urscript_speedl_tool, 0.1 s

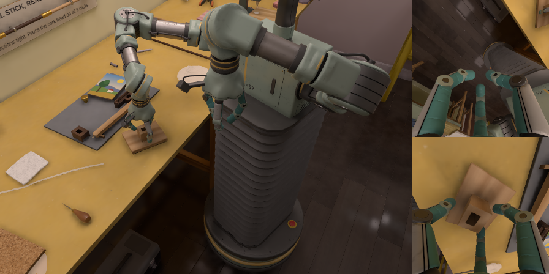R -239 861 891, -9 99 13, -49 -16 86, 68, tips 0 -58 147, 29 18 148, -29 17 148. L 38 532 581, 0 100 0, -69 0 72, 24, tips 0 20 147, 17 -10 147, -17 -10 147. Base. Camera 921, 0 71 70, 100 0 0

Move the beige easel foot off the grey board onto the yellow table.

speedl(in_tool([0.000, 0.003, -0.052, 0.00, 0.00, 0.00]), a=5) # right
rq_move(136) # right
set_thumb([0.000, 0.048, -0.001]) # right
set_index([0.005, -0.008, -0.010]) # right
set_middle([-0.010, 0.003, -0.011]) # right
speedl(in_tool([-0.012, 0.041, 0.036, -0.05, -0.01, 0.00]), a=5) # left
rq_move(212) # left
set_thumb([0.000, 0.000, 0.000]) # left
set_index([0.000, 0.000, 0.000]) # left
set_middle([0.000, 0.000, 0.000]) # left
set_base([0.000, 0.000, 0.00])
